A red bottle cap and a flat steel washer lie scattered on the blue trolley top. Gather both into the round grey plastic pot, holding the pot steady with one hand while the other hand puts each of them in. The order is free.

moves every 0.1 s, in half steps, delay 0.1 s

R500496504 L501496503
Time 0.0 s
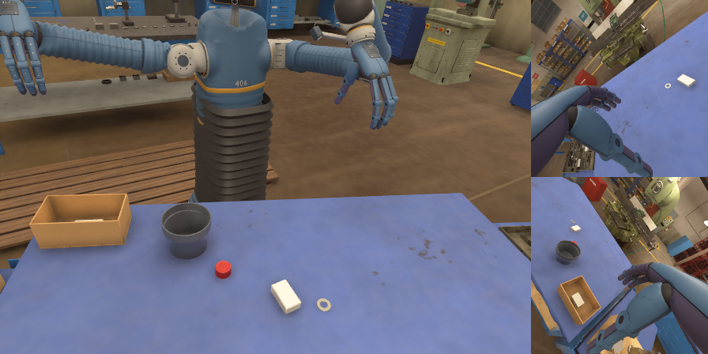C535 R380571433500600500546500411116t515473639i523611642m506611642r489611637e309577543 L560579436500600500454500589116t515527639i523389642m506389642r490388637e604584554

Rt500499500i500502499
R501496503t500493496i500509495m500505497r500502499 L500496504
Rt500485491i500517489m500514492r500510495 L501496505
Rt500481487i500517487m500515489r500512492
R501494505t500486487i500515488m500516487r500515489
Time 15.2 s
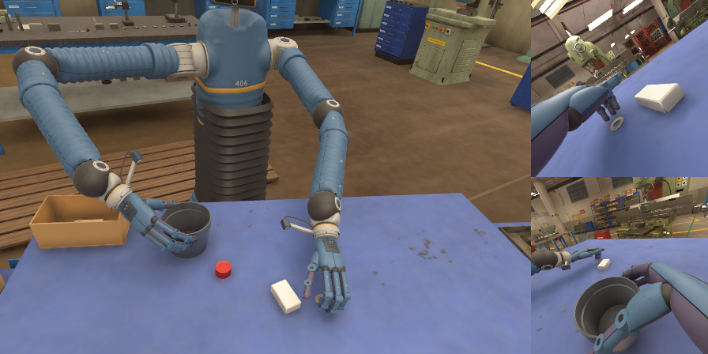C535 R460649405575558532539500408116t515462632i523604642m506601642r490597638e337588504 L542672368489586449485549586000t573389590i523420621m505417628r487422622e569626536

L498502515
L496500523
L492500533
L487500541e533510511
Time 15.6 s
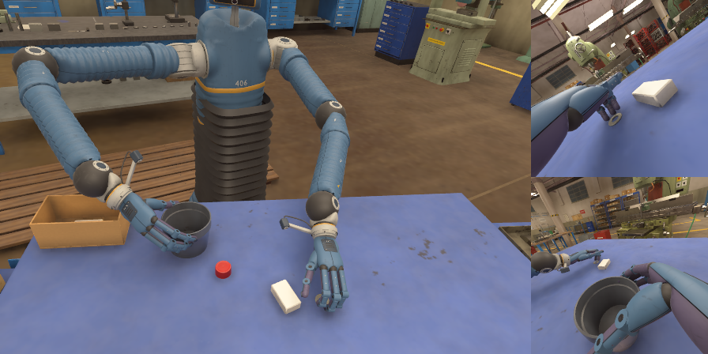C535 R460649405575558532539500408116t515462632i523604642m506601642r490598638e337588504 L542672370489585449486549586000t573389590i523420621m505416628r488422622e572628537

L486500547
L482498554
L477498561
L477500566r500502501
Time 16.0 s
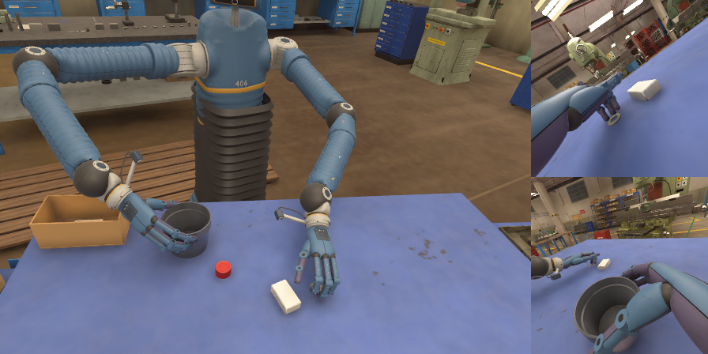C535 R460649405575558532539500408116t515462632i523604642m506601642r490598638e337588504 L539672380490585449485550586000t573389590i523420621m505416628r488422622e584630542

L478500568e541518525
L478500568m500501501
L477500566
L477500566
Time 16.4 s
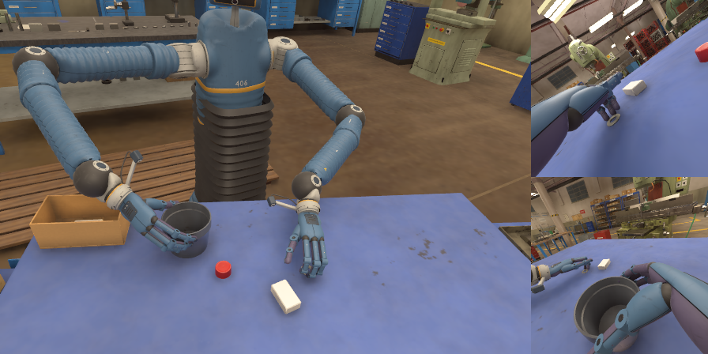C535 R460649405575558532539500408116t515462632i523604642m506601642r490598638e337588504 L534672393490585449485550585000t573389590i523420621m505417628r487421622e595635549

L477500566r499502499e527514521
L480500565m500500499e525512520
L480500560e520510517
L484500551
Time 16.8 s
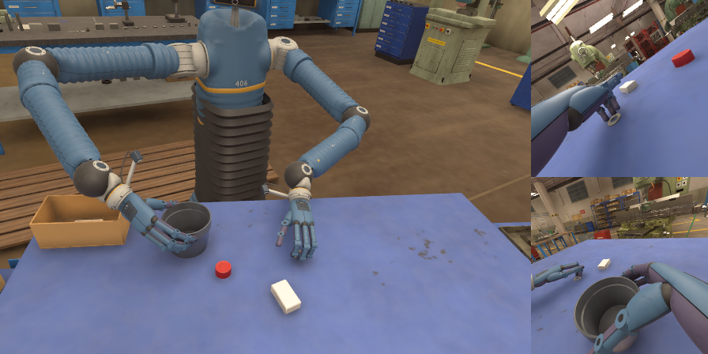C535 R460649405575558532539500408116t515462632i523604642m506601642r490597638e337588504 L529672406490585449485550585000t573389590i523420621m505416628r487422622e603638555

L485500540r501502500
L492492525
L497480510
L501466498507500500500
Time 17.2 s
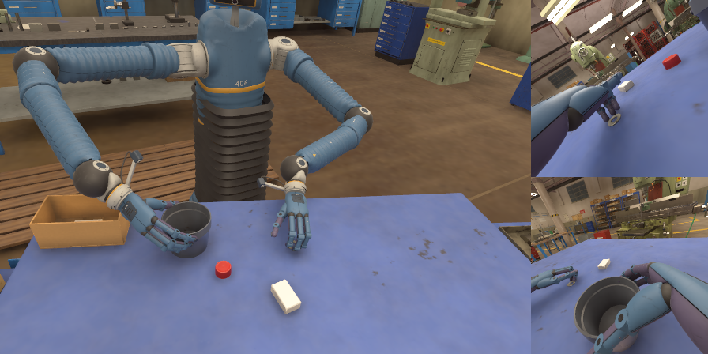C535 R460649405575558532539500408116t515462632i523604642m506601642r490597638e337588504 L527672413489585449485549586000t573389590i523420621m505416628r487424622e606640558

L506460490517500494500r500499500
L508456486526498492500
L508458486528498491500e467420462
L510458487528498491500r500499500
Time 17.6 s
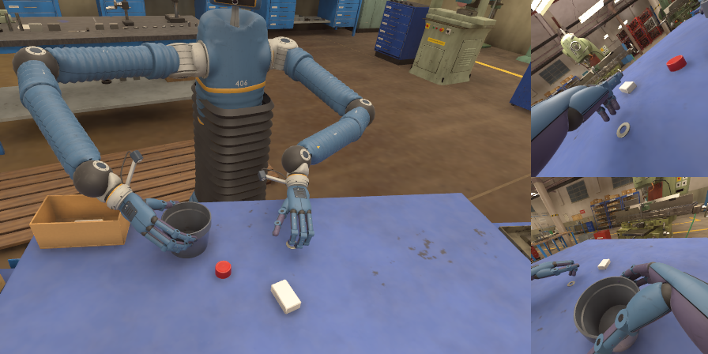C535 R460649405575558532539500408116t515462632i523604642m506601642r490597638e337588504 L528665411493592461486538592000t573389590i523420621m505416628r487423622e604630554

L510458487528498491500
L510460487528498491500
L509458485528498491500
L506466490520498493500
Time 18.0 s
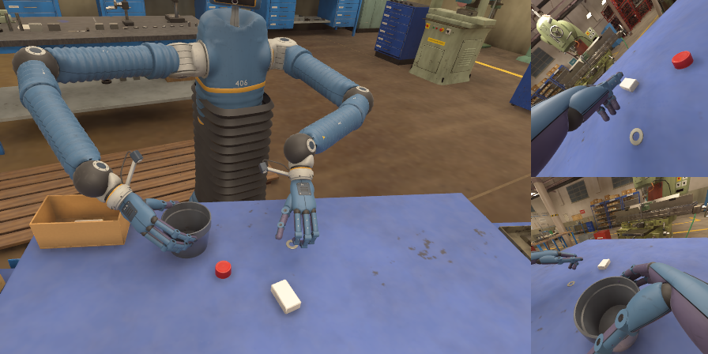C535 R460649405575558532539500408116t515462632i523604642m506601642r490597638e337588504 L531658408499598481487519597000t573389590i523420621m505416628r487422622e597616547

L502480497509498496500
L503494502
L502496504500500500500
hold
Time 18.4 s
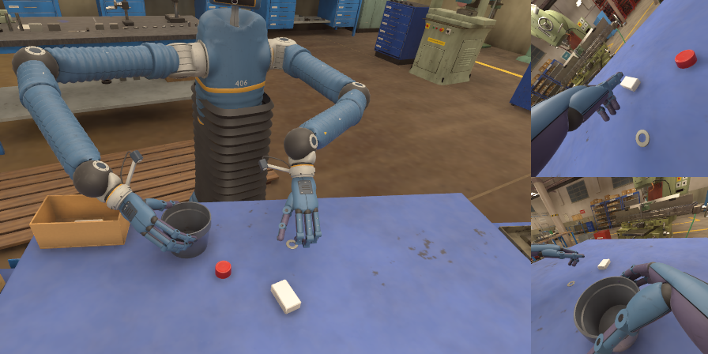C535 R460649405575558532539500408116t515462632i523604642m506601642r490597638e337588504 L531655407502599488486512598000t573389590i523420621m505416628r487422622e592611544

hold
Lt509512507i500497505m500499502r500500501
Lt515548529i500488514m500493506r500495505
Lt494588547i500480518m501485510r501489509
Lt447612542i500476514m501477511r502478512
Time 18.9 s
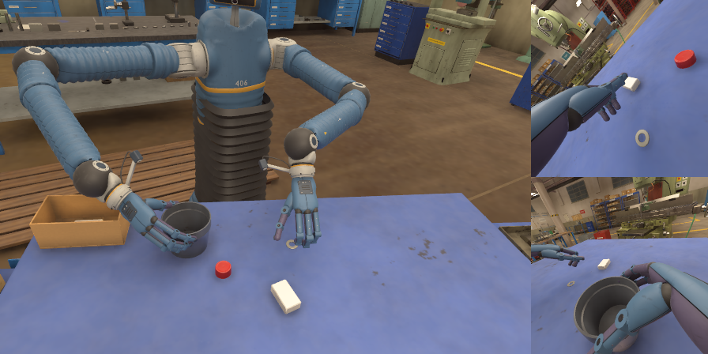C535 R460649405575558532539500408116t515462632i523604642m506601642r490597638e337588504 L531655407501599488486512598000t583405601i523414628m505414631r487421624e592611544

Lt432589519i500487506m501484506r502472510
Lt450547501i500492502m500489503
Lt480518495m500496501
Lt493506497
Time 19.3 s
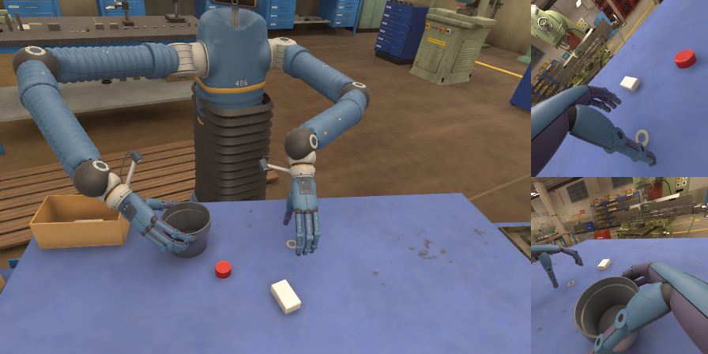C535 R460649405575558532539500408116t515462632i523604642m506601642r490597638e337588504 L531655407501599488486512598115t522521641i523391642m506391641r489390637e592611544

Lt497503499
Lt498498501i500502500m500502500r500502500
L501496503502500501500t500494502i500505500m500505500r500505500
Lt500492502i500508500m500508500r500508500
